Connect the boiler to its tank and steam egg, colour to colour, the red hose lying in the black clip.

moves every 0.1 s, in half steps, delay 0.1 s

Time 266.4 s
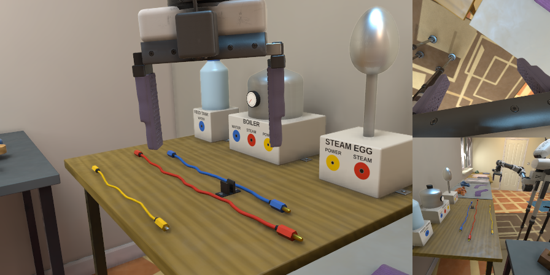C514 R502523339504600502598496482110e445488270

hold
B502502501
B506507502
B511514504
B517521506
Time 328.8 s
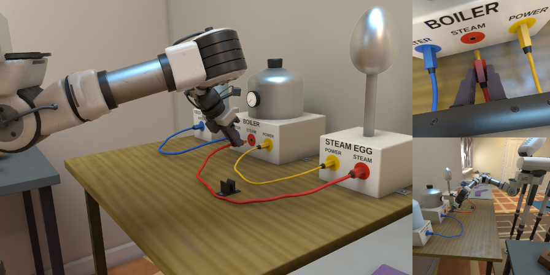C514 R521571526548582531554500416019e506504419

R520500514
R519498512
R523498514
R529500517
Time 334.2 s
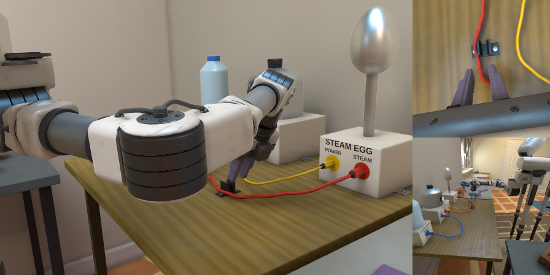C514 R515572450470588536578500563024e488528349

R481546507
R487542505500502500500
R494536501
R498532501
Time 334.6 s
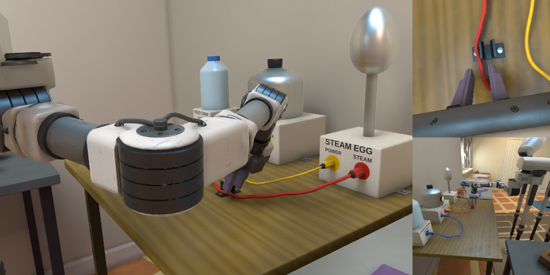C514 R512580451471588537579500562024e487532348

R500518500
hold
R500500500
R500500500500500500476
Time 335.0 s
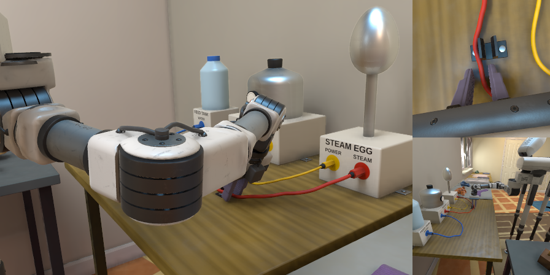C514 R511584451471588537579500561024e487534348

hold
hold
hold
hold
hold
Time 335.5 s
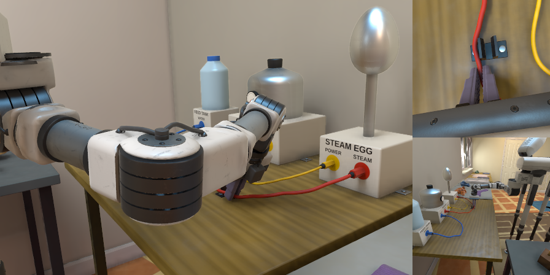C514 R511584451471588537579500561008e487534348

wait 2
R502474499
R503452501500502500500
R511452510503510501500
R519470516505516504500
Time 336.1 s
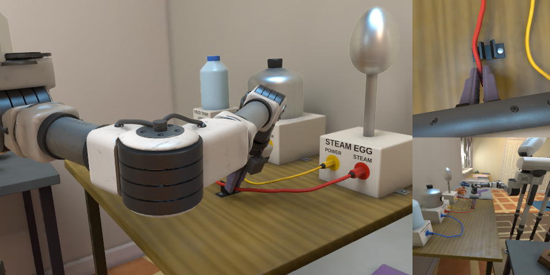C514 R512578451472588538580500560008e487532348

R517488513505514504500
hold
hold
hold
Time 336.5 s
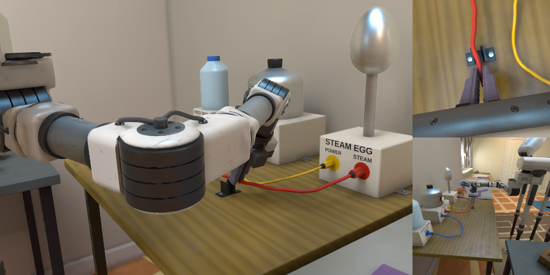C514 R514575453473587542584500554008e488531349

R501504502500514500500
R501510502500528500500
R500518500495524496500
R502524499489512493500
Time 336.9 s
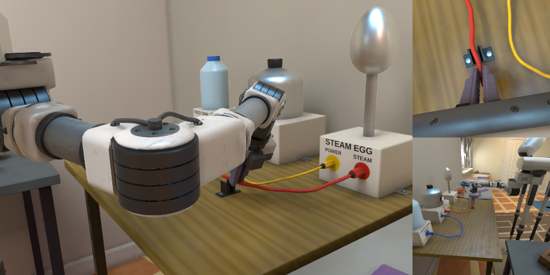C514 R514577453478587545590500544008e486531347

R500526500479502492500
R498524501472500489500
R500522500467500485500
R501520502467500485500
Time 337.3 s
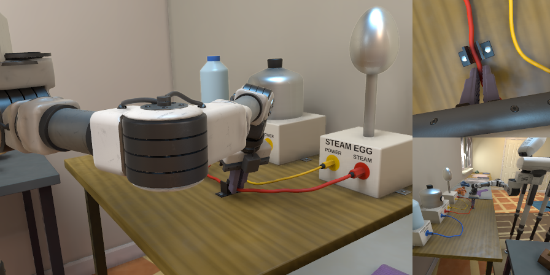C514 R514582453486594531591500542008e489526350

R500512500478500490500
hold
hold
hold
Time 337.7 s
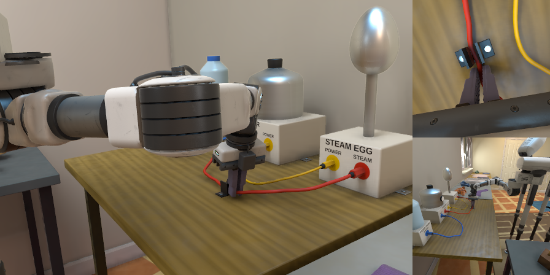C514 R514583454491598519591500542008e493518356

R500502500500500500527
hold
hold
hold
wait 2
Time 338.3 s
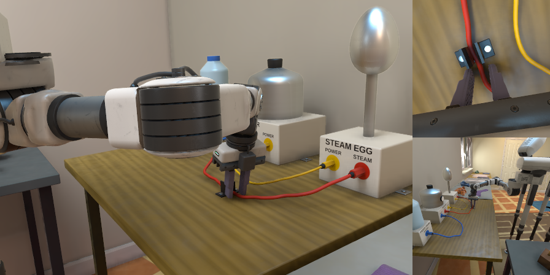C514 R514584454491598519591500542033e493519356

R502484496
R505458492
R496436486
R481428481
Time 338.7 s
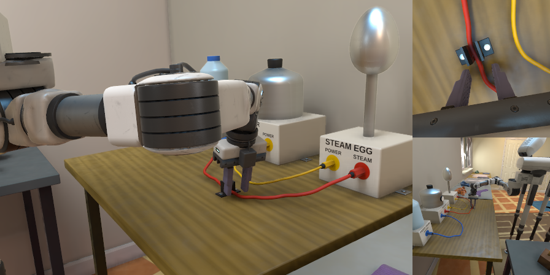C514 R515580453491598519591500542035e493517355

R464432475
R449438473
R440442471
R438442470
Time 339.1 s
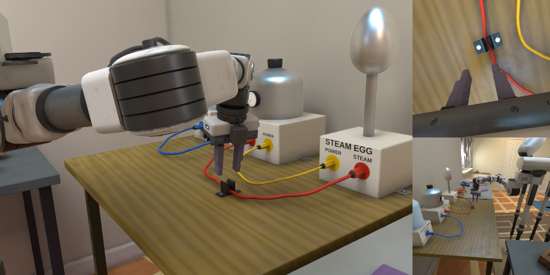C514 R508566448492598519591500542035e487510350

R452454475
R476478487
hold
hold
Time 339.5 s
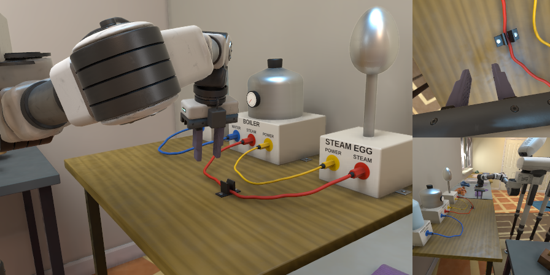C514 R498557443492598519591499542035e481505344

hold
hold
hold
hold
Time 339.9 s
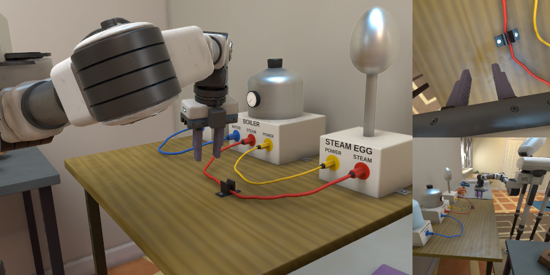C514 R499558443491598519591500542035e481505344

hold
hold
hold
hold
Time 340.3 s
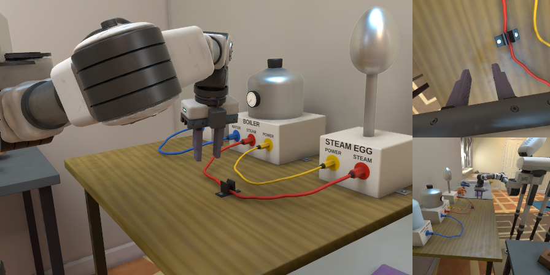C514 R499558443491598519591500542035e481505344

hold
hold
hold
hold
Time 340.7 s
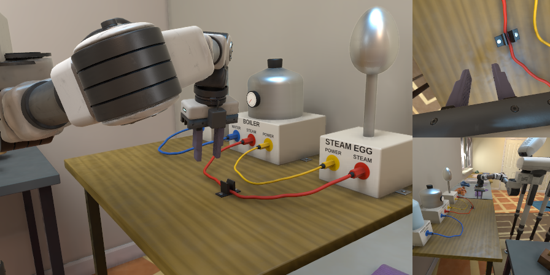C514 R499558443491598519591500542035e481505344

done
